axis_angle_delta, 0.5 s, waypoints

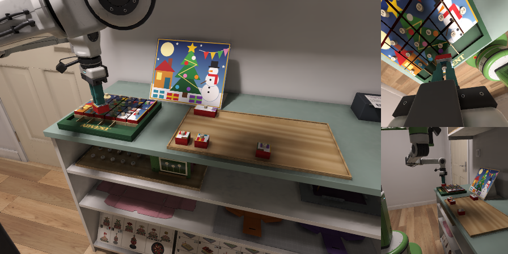R 553 278 111, 0 -1 -100, -51 -86 1, 12. Base. Camera -86 -238 467, 82 23 -52, 27 -96 0

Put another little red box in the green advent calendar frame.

position: -0.8 10.4 -0.8; rotation: 0.02 0.00 1.00 22.4; gripper: 0.0
base: 0.0 0.0 0.0
